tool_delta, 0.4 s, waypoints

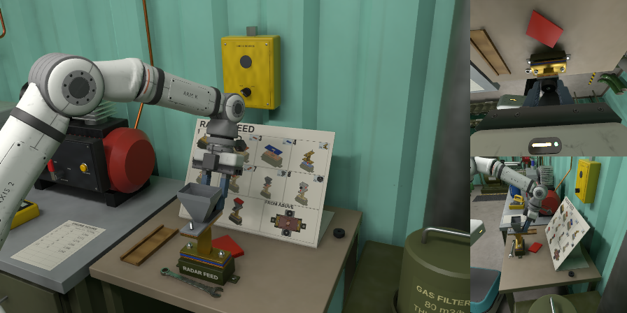R -77 448 825, -20 91 -37, 88 0 -47, 34. Camera 612, -2 38 93, 100 5 0

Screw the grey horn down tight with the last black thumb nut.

R505502488501500502509
